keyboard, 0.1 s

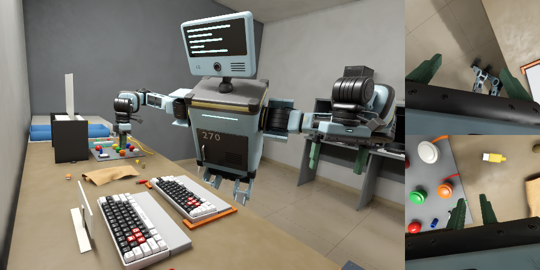R -382 297 1019, 0 100 0, 61 0 -79, 27. L 385 166 542, 0 100 -1, -100 0 8, 110. Base. Camera 375, 2 20 98, 100 -9 0

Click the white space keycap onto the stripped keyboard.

R> a15 w19
